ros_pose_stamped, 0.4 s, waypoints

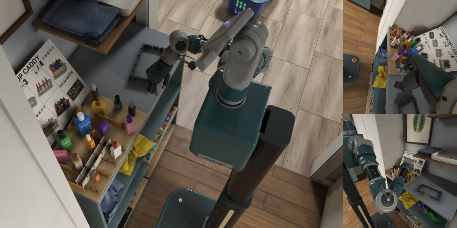R 331 -235 169, -3 -3 -100, 50 87 -4, 25, tips 15 25 124, 24 64 125, 6 66 125, -10 40 66, -22 39 60. Base. Camera 42 571 1321, 15 -52 -84, -93 -36 6
pose: {position: {x: 0.3312, y: -0.2346, z: 0.1686}, orientation: {x: -0.258, y: -0.966, z: 0.018, w: 0.009}}
gripper: {position: 0.0254}
thumb: {thumb_x: 0.0151, thumb_y: 0.0250, thumb_z: 0.1245}
index: {index_x: 0.0238, index_y: 0.0643, index_z: 0.1254}
middle: {middle_x: 0.0060, middle_y: 0.0664, middle_z: 0.1255}
ring: {ring_x: -0.0101, ring_y: 0.0404, ring_z: 0.0663}
little: {little_x: -0.0215, little_y: 0.0388, little_z: 0.0596}
base: {forward: 0.0000, left: 0.0000, turn_left: 0.000}

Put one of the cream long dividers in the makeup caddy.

pose: {position: {x: 0.3601, y: -0.1581, z: 0.1693}, orientation: {x: -0.021, y: -0.999, z: 0.027, w: 0.005}}
gripper: {position: 0.0119}
thumb: {thumb_x: 0.0152, thumb_y: 0.0355, thumb_z: 0.1225}
index: {index_x: 0.0229, index_y: 0.0593, index_z: 0.1245}
middle: {middle_x: 0.0060, middle_y: 0.0591, middle_z: 0.1235}
ring: {ring_x: -0.0101, ring_y: 0.0404, ring_z: 0.0653}
little: {little_x: -0.0213, little_y: 0.0387, little_z: 0.0594}
base: {forward: 0.0000, left: 0.0001, turn_left: 0.000}
